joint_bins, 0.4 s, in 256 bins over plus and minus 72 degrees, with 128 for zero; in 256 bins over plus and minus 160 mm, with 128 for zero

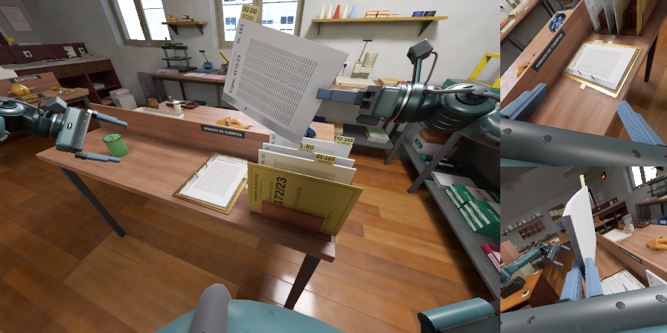R joints 95 89 -81 121 -26 21 -44, 466 -236 403, 64 77 -1, 75 -63 -20, 7. L joints 88 48 -80 49 -45 74 -115, 637 302 243, 31 -75 -58, -82 9 -56, 110. Torso joints 434. Base. Head -10 38. Camera 115 -15 506, 78 -13 -62, -17 -99 0

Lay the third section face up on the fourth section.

128 96 115 131 133 70 131 0 128 128 128 128 128 128 128 255 128 128 128 128 128 128
